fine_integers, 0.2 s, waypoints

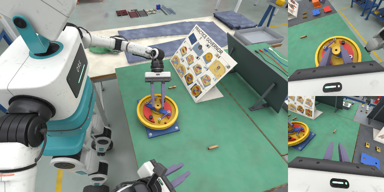R 499 -301 157, 69 40 -60, 50 -86 0, 21. L 453 34 95, -2 -77 -64, -100 2 0, 37. Base. Camera 359 -446 735, 3 65 -76, 100 -5 0
49937,-30142,15715,-25321,-6841,-12657,2137,45266,3416,9474,16808,-17134,7824,3690,0,0,0

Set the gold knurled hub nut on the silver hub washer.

49944,-30140,15706,-25308,-6891,-12753,2137,45261,3421,9569,16808,-17180,7875,4890,9,1,1
